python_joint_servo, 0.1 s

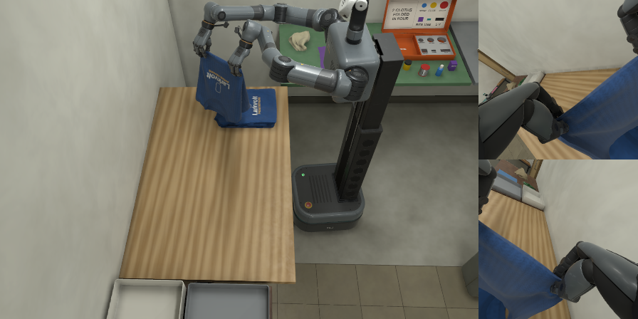R joints 57 53 -33 75 84 -73 -23, 707 -264 418, 0 1 -100, 69 73 1, 4, tips 14 31 124, 24 51 125, 6 51 125, -13 50 122. L joints 104 13 -87 83 78 -103 133, 554 -122 417, -1 1 -100, -69 -72 0, 5, tips 19 -30 124, 24 -52 125, 6 -51 125, -13 -48 122. Torso joints 838. Base. Camera 552 1363 1758, 1 -58 -81, -100 5 -5
right.servo_j([1.001, 0.934, -0.572, 1.311, 1.468, -1.279, -0.402])
right.gripper.move(0.004)
right.move_thumb(0.014, 0.031, 0.124)
right.move_index(0.024, 0.051, 0.125)
right.move_middle(0.006, 0.051, 0.125)
right.move_ring(-0.013, 0.050, 0.122)
left.servo_j([1.814, 0.235, -1.521, 1.442, 1.360, -1.792, 2.328])
left.gripper.move(0.005)
left.move_thumb(0.019, -0.030, 0.124)
left.move_index(0.024, -0.052, 0.125)
left.move_middle(0.006, -0.051, 0.125)
left.move_ring(-0.013, -0.048, 0.122)
torso.move(0.838)
base.move(0.000, 0.000, 0.000)

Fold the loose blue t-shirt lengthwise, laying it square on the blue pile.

right.servo_j([1.001, 0.934, -0.573, 1.315, 1.466, -1.279, -0.398])
right.gripper.move(0.000)
right.move_thumb(0.021, 0.063, 0.111)
right.move_index(0.022, 0.031, 0.116)
right.move_middle(0.006, 0.041, 0.120)
right.move_ring(-0.012, 0.048, 0.121)
left.servo_j([1.814, 0.240, -1.520, 1.450, 1.360, -1.792, 2.329])
left.gripper.move(0.000)
left.move_thumb(0.020, -0.061, 0.111)
left.move_index(0.023, -0.031, 0.116)
left.move_middle(0.006, -0.043, 0.120)
left.move_ring(-0.013, -0.048, 0.121)
base.move(0.000, 0.000, -0.104)
